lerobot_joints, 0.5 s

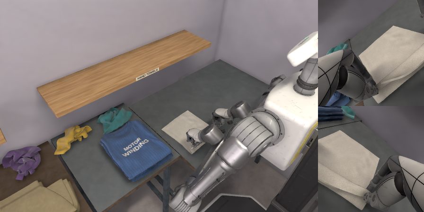R joints 32 42 -88 131 -8 -91 96, 415 -98 69, 4 1 -100, 100 4 4, 0, tips 17 41 133, 18 59 134, 7 48 68, -11 46 60. L joints 10 34 -67 131 -15 -88 71, 402 103 67, 4 -1 -100, -100 6 -4, 0, tips 17 -42 134, 18 -57 135, 7 -49 68, -11 -47 60. Torso joints 812. Base. Camera -136 809 1139, 57 -47 -67, -64 -77 0
{"right_j1.pos": 32.1, "right_j2.pos": 42.3, "right_j3.pos": -88.4, "right_j4.pos": 130.9, "right_j5.pos": -7.6, "right_j6.pos": -90.6, "right_j7.pos": 96.0, "right_grip.pos": 0, "right_thumb_x.pos": 17.0, "right_thumb_y.pos": 40.8, "right_thumb_z.pos": 133.1, "right_index_x.pos": 18.1, "right_index_y.pos": 59.2, "right_index_z.pos": 134.2, "right_middle_x.pos": 7.2, "right_middle_y.pos": 48.3, "right_middle_z.pos": 67.8, "right_ring_x.pos": -10.9, "right_ring_y.pos": 46.5, "right_ring_z.pos": 60.0, "left_j1.pos": 10.5, "left_j2.pos": 34.4, "left_j3.pos": -67.4, "left_j4.pos": 130.5, "left_j5.pos": -15.0, "left_j6.pos": -88.1, "left_j7.pos": 70.9, "left_grip.pos": 0, "left_thumb_x.pos": 17.1, "left_thumb_y.pos": -41.7, "left_thumb_z.pos": 134.5, "left_index_x.pos": 17.8, "left_index_y.pos": -57.5, "left_index_z.pos": 134.9, "left_middle_x.pos": 7.2, "left_middle_y.pos": -49.2, "left_middle_z.pos": 67.8, "left_ring_x.pos": -10.8, "left_ring_y.pos": -47.0, "left_ring_z.pos": 60.2, "t1.pos": 812.4, "forward.pos": 0.0, "left.pos": 0.0, "turn_left.pos": 0.0}

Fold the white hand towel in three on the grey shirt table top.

{"right_j1.pos": 36.7, "right_j2.pos": 42.6, "right_j3.pos": -82.6, "right_j4.pos": 127.5, "right_j5.pos": 7.4, "right_j6.pos": -86.7, "right_j7.pos": 92.4, "right_grip.pos": 0, "right_thumb_x.pos": 18.0, "right_thumb_y.pos": 51.8, "right_thumb_z.pos": 129.9, "right_index_x.pos": 19.7, "right_index_y.pos": 48.6, "right_index_z.pos": 130.2, "right_middle_x.pos": 7.2, "right_middle_y.pos": 48.0, "right_middle_z.pos": 67.6, "right_ring_x.pos": -10.9, "right_ring_y.pos": 46.5, "right_ring_z.pos": 59.9, "left_j1.pos": 16.5, "left_j2.pos": 32.7, "left_j3.pos": -62.0, "left_j4.pos": 127.3, "left_j5.pos": -1.0, "left_j6.pos": -90.8, "left_j7.pos": 68.0, "left_grip.pos": 0, "left_thumb_x.pos": 17.9, "left_thumb_y.pos": -56.2, "left_thumb_z.pos": 129.4, "left_index_x.pos": 19.8, "left_index_y.pos": -45.7, "left_index_z.pos": 130.5, "left_middle_x.pos": 7.2, "left_middle_y.pos": -49.2, "left_middle_z.pos": 67.8, "left_ring_x.pos": -10.8, "left_ring_y.pos": -47.0, "left_ring_z.pos": 60.2, "t1.pos": 812.5, "forward.pos": 0.0, "left.pos": 0.0, "turn_left.pos": 0.0}
